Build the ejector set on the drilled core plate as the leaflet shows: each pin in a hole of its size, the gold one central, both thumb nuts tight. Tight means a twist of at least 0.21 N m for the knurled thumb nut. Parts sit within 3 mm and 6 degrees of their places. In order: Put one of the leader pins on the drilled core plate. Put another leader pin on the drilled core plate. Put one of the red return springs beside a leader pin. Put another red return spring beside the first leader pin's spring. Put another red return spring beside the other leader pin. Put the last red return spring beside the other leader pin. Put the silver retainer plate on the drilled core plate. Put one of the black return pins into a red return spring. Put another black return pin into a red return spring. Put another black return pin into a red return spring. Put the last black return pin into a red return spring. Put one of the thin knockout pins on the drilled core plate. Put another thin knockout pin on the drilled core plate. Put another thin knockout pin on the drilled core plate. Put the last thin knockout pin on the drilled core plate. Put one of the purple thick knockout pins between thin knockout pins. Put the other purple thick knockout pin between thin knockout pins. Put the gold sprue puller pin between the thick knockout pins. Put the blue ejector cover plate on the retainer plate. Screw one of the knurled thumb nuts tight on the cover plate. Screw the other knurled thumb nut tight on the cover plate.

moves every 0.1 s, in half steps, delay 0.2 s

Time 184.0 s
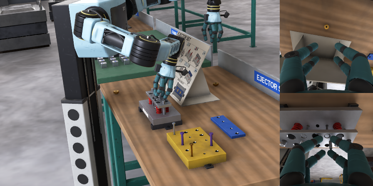C519 R510645649467594491525500403015t519485631i519516631m481510629r481490629e498582584 L580612742492600497542500409035t519526631i519474631m481474631r481526631e523559790

R498496498t500498500i500501500m500505501r500495501
R498480494500502500500
R499462484500506500500i500501500
R502454452500518500500
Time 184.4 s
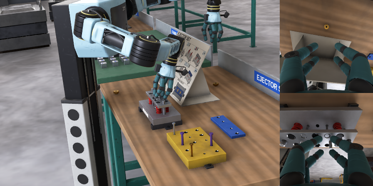C519 R510644649467594492525500403018t519483631i519517631m481516631r481484631e497581584 L580612742492600496542500409035t519526631i519474631m481474631r481526631e523559790

R505456413500532500500
R510470375500550500500
R512482351500562500500
R516494338500572500500
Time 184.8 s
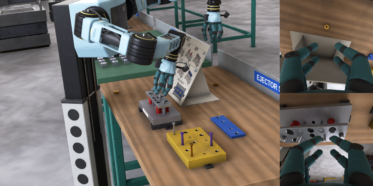C519 R512637638466594497510500400018t519483631i519517631m481517631r481483631e490577574 L580612742492600496542500409035t519526631i519474631m481474631r481526631e523559790

R517504334498574500500
R518516338498570502500
R516526348498562502500
R511538383498546500500
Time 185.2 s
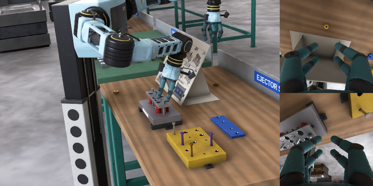C519 R515637612468594511470501405018t519483631i519517631m481517631r481483631e470574562 L580611741492600496542500409035t519526631i519474631m481474631r481526631e523559790

R508542423498530500500e475496492
R503534460e494500498
R501520484498506498500
R500508496498502498500
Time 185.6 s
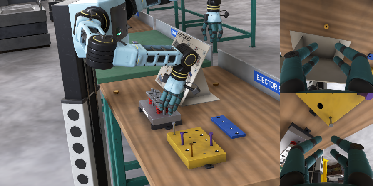C519 R516643597470594518451500413019t519483631i519517631m481517631r481483631e464573560 L580611741492600497542500409035t519526631i519474631m481474631r481526631e523559790

hold
hold
R496506500
R498516500
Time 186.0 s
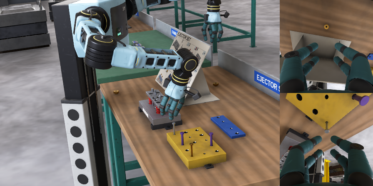C519 R517645596471594517449500414019t519483631i519517631m481517631r481483631e463573560 L580612741492600497542500409035t519526631i519474631m481474631r481526631e523559790

R498528500
R498534500
R498534500
R498528500
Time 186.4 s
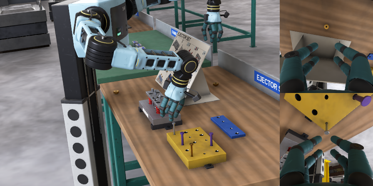C519 R517648596470594517449500414019t519483631i519517631m481517631r481483631e464575560 L580611741492600497542500409035t519526631i519474631m481474631r481526631e523559790

R498518500
hold
hold
Rt500505500i500495500m500495500r500505500
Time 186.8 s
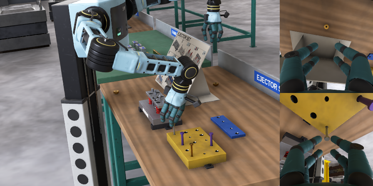C519 R517652596470594517449500414019t519483631i519517631m481517631r481483631e465576561 L580612741492600497542500409035t519526631i519474631m481474631r481526631e523559790

hold
Rt500505500i500495500m500495500
Rt500502499i500496499m500496499r500504499
Rt500506497i500490496m500491496r500509496
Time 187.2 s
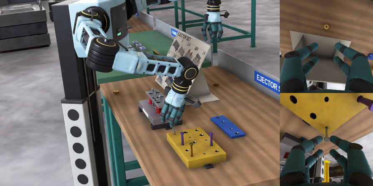C519 R517652595471594517449500414011t519487631i519514631m481514631r481487631e465576561 L580611741492600497542500409035t519526631i519474631m481474631r481526631e523559790

Rt500509496i500484493m500486494r500514494
Rt500509496
Rm500491496r500509496
Rt500509496
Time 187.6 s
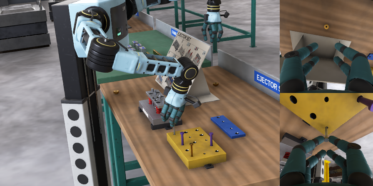C519 R517652595471594517449500414007t519488630i519511631m481506628r481494628e465576561 L580612741492600497542500409035t519526631i519474631m481474631r481526631e523559790

hold
Rt500509497i500485493
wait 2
R498480500
R498462500
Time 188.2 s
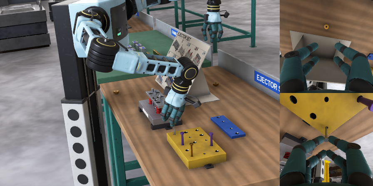C519 R517652595471594517449500414006t519489630i519511631m481506628r481494628e465576561 L580611741492600497542500409035t519526631i519474631m481474631r481526631e523559790

R498440500500498500500
R494428506500494500500
R488416527500484500500
R482406554500474500500
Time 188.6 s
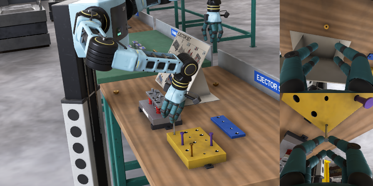C519 R516644596471594517450500413006t519489630i519511631m481506628r481494628e463574560 L580611741492600497542500409035t519526631i519474631m481474631r481526631e523559790

R473412586500462502500
R465424613500452502500
R458440632500446502500e572488524
R455454642500442502500e587494533
